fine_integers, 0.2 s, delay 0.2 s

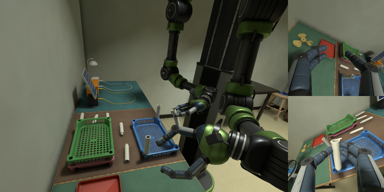R 306 129 182, 89 -25 -37, -38 -87 -32, 14, tips 0 -15 144, 12 16 146, -12 16 146. L 559 356 258, 75 -48 -45, -24 -84 50, 46, tips 0 32 145, 12 -31 147, -12 -31 147. Base. Camera 752 547 538, -48 -77 -42, -87 50 7
30594,12857,18170,-24437,7912,-17379,1400,0,-1486,14416,1151,1613,14627,-1151,1635,14616,55909,35626,25811,22758,228,11705,4553,0,3156,14528,1152,-3107,14683,-1151,-3107,14683,0,0,0

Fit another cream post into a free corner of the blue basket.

31956,17954,15250,-23836,3935,-21202,0,0,777,13337,1152,-558,13647,-1151,-445,13718,55905,35596,25821,22755,223,11705,4592,0,3181,14532,1151,-3095,14708,-1152,-3095,14708,11,1,0
